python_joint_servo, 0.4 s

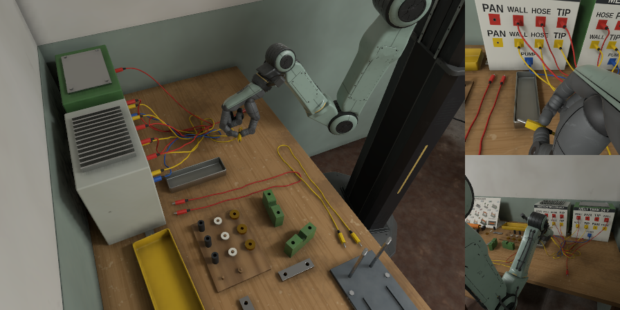R joints 3 4 139 20 -101 27, 523 93 101, 7 49 -87, 99 -15 -1, 0, tips 23 42 129, 25 65 131, 8 54 76, -14 52 67. Torso joints 570. Base. Camera 647 813 827, -10 -66 -74, -99 15 -1
arm.servo_j([0.056, 0.076, 2.424, 0.346, -1.757, 0.473])
arm.gripper.move(0.000)
arm.move_thumb(0.023, 0.042, 0.129)
arm.move_index(0.025, 0.065, 0.131)
arm.move_middle(0.008, 0.054, 0.076)
arm.move_ring(-0.014, 0.052, 0.067)
torso.move(0.570)
base.move(0.000, 0.000, 0.000)

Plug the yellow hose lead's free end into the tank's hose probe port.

arm.servo_j([0.101, 0.173, 2.350, 0.147, -1.747, 0.594])
arm.move_thumb(0.025, 0.061, 0.118)
arm.move_index(0.029, 0.047, 0.119)
arm.move_ring(-0.014, 0.051, 0.067)
